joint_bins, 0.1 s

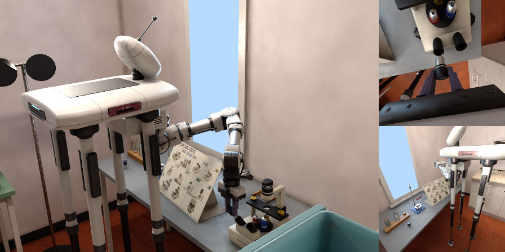R joints 21 102 94 119 81 81 -139, 310 -420 194, 0 0 -100, 0 -100 0, 29. Torso joints 674. Base. Camera -629 -1374 1026, 58 75 -33, 78 -62 -3

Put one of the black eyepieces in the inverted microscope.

128 128 129 128 128 128 128 53 128 128 128 128
